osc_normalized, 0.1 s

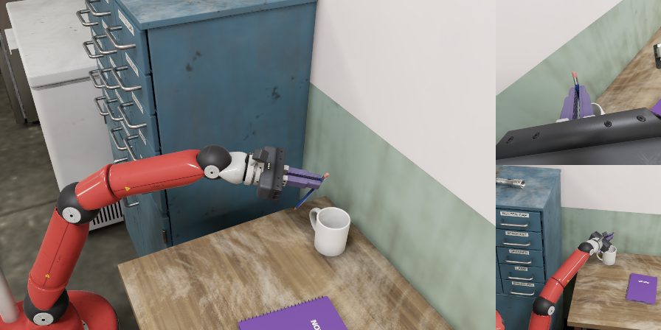R 677 -318 228, 85 -50 -17, -53 -79 -31, 6. Camera 168 -1013 897, 36 72 -59, 90 -44 1

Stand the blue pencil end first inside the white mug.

[0.040, -0.029, 0.028, -0.056, -0.096, 0.014, 1.00]
